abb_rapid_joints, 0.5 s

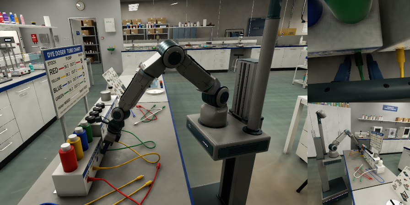R joints -21 46 -22 104 46 9 -22, 669 16 57, 45 -10 -89, -22 -98 0, 31. Torso joints 553. Base. Camera 581 835 599, -20 -91 -35, -97 22 -3
MoveAbsJ [-20.8,46.3,-22.2,103.7,45.6,8.8,-22.4], vmax, fine, tool0;
g_MoveTo 30.7;
Set_torso [553.1];
Set_base [0.0,0.0,0.0];

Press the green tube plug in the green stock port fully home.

MoveAbsJ [-20.4,46.2,-21.7,103.7,45.5,8.7,-22.7], vmax, fine, tool0;
g_MoveTo 0.0;
